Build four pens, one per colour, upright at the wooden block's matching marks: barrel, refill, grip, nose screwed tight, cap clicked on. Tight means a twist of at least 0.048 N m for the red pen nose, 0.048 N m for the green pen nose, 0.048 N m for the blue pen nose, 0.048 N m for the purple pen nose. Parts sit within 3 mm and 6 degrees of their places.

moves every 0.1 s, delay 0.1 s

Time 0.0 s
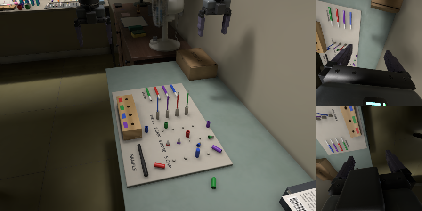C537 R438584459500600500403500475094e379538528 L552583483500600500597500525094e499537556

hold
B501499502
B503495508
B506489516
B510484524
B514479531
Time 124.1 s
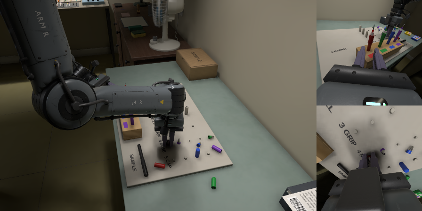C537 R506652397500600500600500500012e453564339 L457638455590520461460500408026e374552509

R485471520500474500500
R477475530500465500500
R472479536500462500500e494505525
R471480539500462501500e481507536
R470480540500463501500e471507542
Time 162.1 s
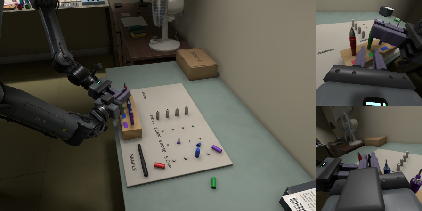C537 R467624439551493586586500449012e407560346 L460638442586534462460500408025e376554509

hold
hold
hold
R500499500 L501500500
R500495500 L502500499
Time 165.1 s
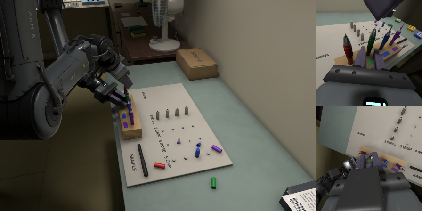C537 R467616440525588541567514428024e442561328 L467639438586534462460500408025e382557507

R496507498472510521500
R496509496475508518500
R498507499485505511500
R498505500
R499503499
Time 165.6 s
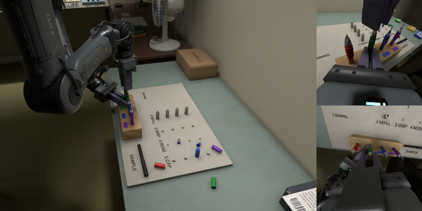C537 R466620439500600500554500416024e443567353 L467639439586534462460500408011e382557507

R500501500
hold
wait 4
R500503500
R500507500
R499512500
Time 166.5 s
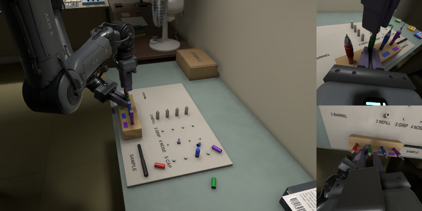C537 R466622439500600500554500416024e442568353 L467639439586534462460500408011e382557507

R499515499
R500512499
R500507500500500500483
hold
hold
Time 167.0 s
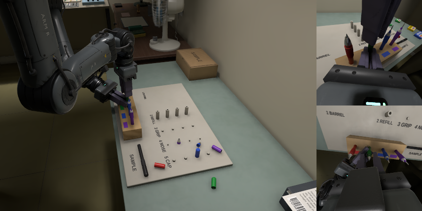C537 R466627439500600500554500416024e440568354 L467639439586534462460500408011e382557507

R500500500
hold
hold
R500500500499502500500
R500500500499516500500
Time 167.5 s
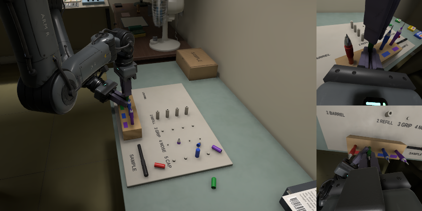C537 R466627439500600500554500416012e440568354 L467639439586534462460500408011e382557507

R500500500500532500504
R500500500500544500500
R500500500500553500500
R500500500500556500500
R500500500500556500500
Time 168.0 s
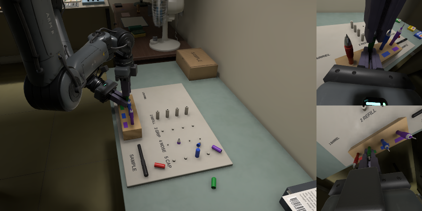C537 R466627439500600500481500402012e442568356 L467639439586534462460500408011e382557507

R500500500500557500500
R500500499499557500500
R500500499499557501500
R500501499500557501500e502500505
R499500500500557500500e499500498
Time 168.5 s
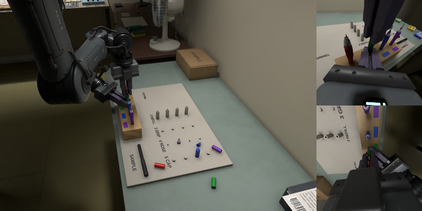C537 R466627439500600500404500473012e445568362 L467639439586534462460500408011e382557507

R499500499500555500500e500500498
R499500500500548500500e501500500
R499500500499538501500
R499500500499522501500
hold
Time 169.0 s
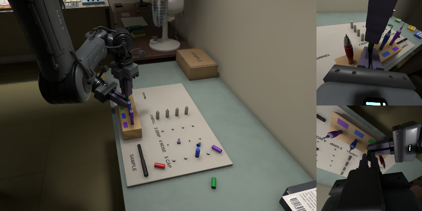C537 R466627439500600500418500557012e446568362 L467639439586534462460500408011e382557507

hold
R499500499500500500510
R499500499500500500507
hold
hold
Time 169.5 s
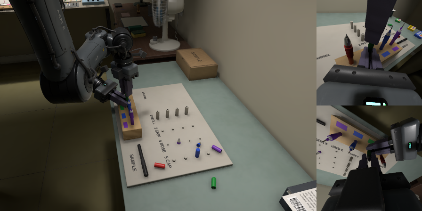C537 R466627439500600500420500560021e447568363 L467639439586534462460500408011e382557507

R501500501500497500500
R500500501500484500500
R500500500500468500500
R500500500500456500500
R500500500500448500500
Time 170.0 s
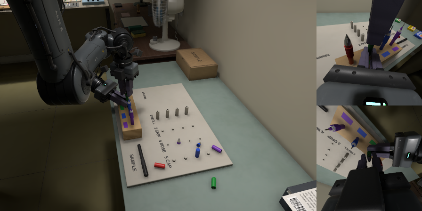C537 R466628439500600500404500529019e446568361 L467639439586534462460500408011e382557507

R500500500500444500500
R500500500500444501500
R500500500500444501500
R500500500501444500500
R500500500501444500500
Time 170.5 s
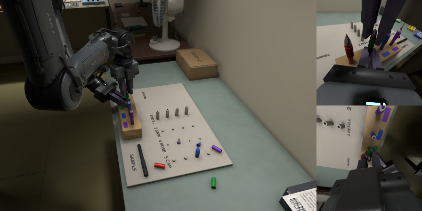C537 R466627439500600499429500430019e442568356 L467639439586534462460500408011e382557507

R499500500500444500500
R500500501500444500500
R500500501500444500500
R500500500500444500500
R500500500500444500500
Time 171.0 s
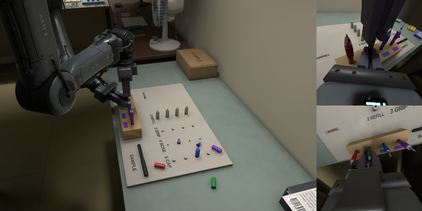C537 R466627439500600500529500404019e439568353 L467639439586534462460500408011e382557507

R500500500500444501500
R500500500500444501500
R500500500500444500500
R500500501500444500500
R500500501500444500500
